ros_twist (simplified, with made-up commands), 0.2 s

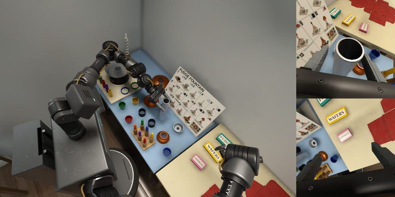R 604 -299 1089, 17 16 -97, -3 -98 -17, 110. L 539 132 958, 45 -74 -50, -85 -52 0, 74. Base. Camera 191 -323 1867, 24 50 -83, 93 -37 4

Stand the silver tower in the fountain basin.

right_twist: {linear: {x: 0.000, y: 0.000, z: 0.000}, angular: {x: 0.00, y: 0.00, z: 0.00}}
right_gripper: {position: 0.110}
left_twist: {linear: {x: 0.002, y: -0.001, z: 0.000}, angular: {x: 0.01, y: 0.00, z: -0.01}}
left_gripper: {position: 0.034}
cmd_vel: {linear: {x: 0.000, y: 0.000}, angular: {z: 0.00}}
